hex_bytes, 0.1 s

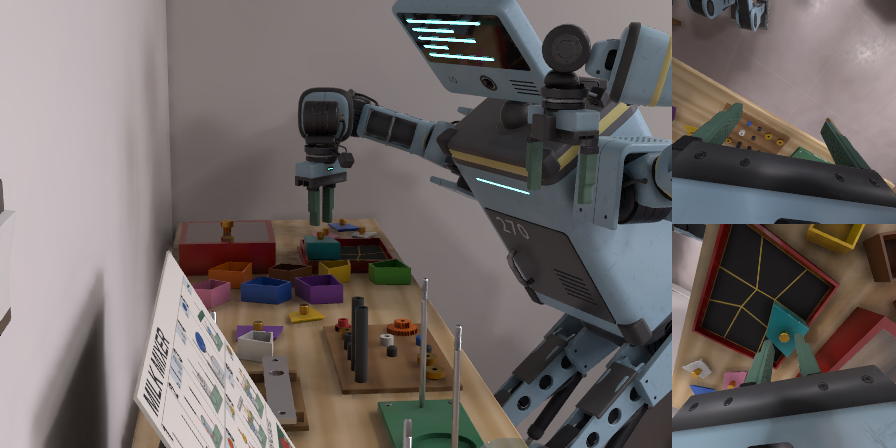R -28 447 2059, 0 100 0, -64 0 -77, 30. L 336 278 1505, 0 100 0, 44 0 -90, 110. Base. Camera 537, 0 22 98, 100 -1 0

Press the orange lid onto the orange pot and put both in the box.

800800800800800800BAF800800800800800800000800800800
